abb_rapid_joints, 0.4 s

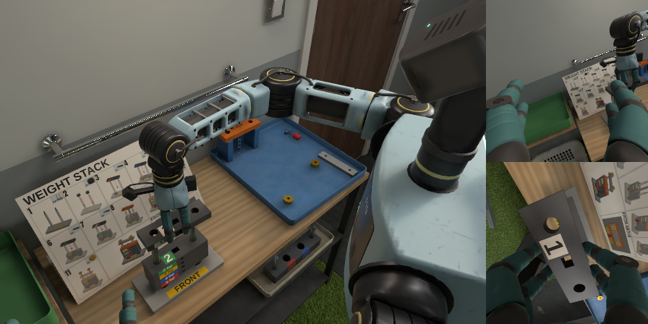R joints 89 11 -88 79 -91 92 -60, 489 10 236, 0 0 -100, 61 -79 0, 49, tips 18 -39 130, 19 27 131, -19 41 131, -19 -25 131. L joints 4 20 45 129 -89 83 -142, 444 323 416, 77 -63 -7, -62 -72 -32, 112, tips 19 66 131, 19 -66 131, -19 -66 131, -19 66 131. Torso joints 681. Base. Camera 190 451 871, 24 -71 -66, -94 -34 3
T_ROB_R: MoveAbsJ [89.4,11.4,-87.6,79.3,-91.1,91.8,-60.1], vmax, fine, tool0;
T_ROB_R: g_MoveTo 49.3;
T_ROB_R: Set_thumb [18.4,-38.9,130.3];
T_ROB_R: Set_index [18.6,26.6,130.9];
T_ROB_R: Set_middle [-18.6,40.6,131.4];
T_ROB_R: Set_ring [-18.6,-25.1,130.7];
T_ROB_L: MoveAbsJ [4.1,19.8,45.3,129.2,-88.9,82.7,-142.0], vmax, fine, tool0;
T_ROB_L: g_MoveTo 111.7;
T_ROB_L: Set_thumb [18.5,66.1,131.0];
T_ROB_L: Set_index [18.6,-66.1,131.0];
T_ROB_L: Set_middle [-18.6,-66.1,131.0];
T_ROB_L: Set_ring [-18.6,66.2,131.0];
Set_torso [681.0];
Set_base [0.0,0.0,0.0];

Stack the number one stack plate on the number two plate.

T_ROB_R: MoveAbsJ [87.5,11.5,-89.0,75.8,-92.7,89.7,-66.3], vmax, fine, tool0;
T_ROB_R: g_MoveTo 34.7;
T_ROB_R: Set_thumb [18.4,-13.2,125.0];
T_ROB_R: Set_index [18.6,-12.0,111.1];
T_ROB_R: Set_middle [-18.6,0.2,120.1];
T_ROB_R: Set_ring [-18.6,12.6,111.1];
T_ROB_L: MoveAbsJ [4.0,19.7,45.5,129.2,-88.7,82.8,-142.0], vmax, fine, tool0;
Set_base [0.0,0.2,0.0];
